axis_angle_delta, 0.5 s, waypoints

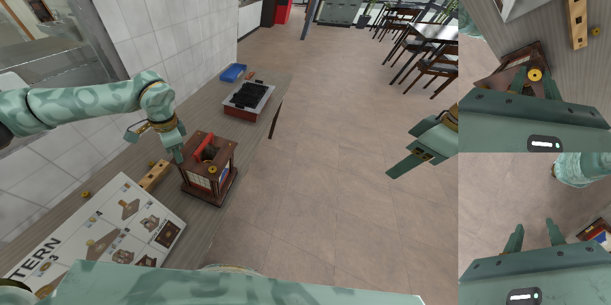R 352 -366 1131, 1 -1 -100, -50 86 -1, 46. L 424 201 1034, -2 0 -100, 82 57 -1, 34. Base. Camera 127 7 1418, 64 5 -77, 8 -100 0

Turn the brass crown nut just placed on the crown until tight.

right position: 0.0 0.0 0.0
left position: 0.0 -0.1 0.0; rotation: 0.02 -0.01 1.00 59.4
base: 0.0 0.0 0.0
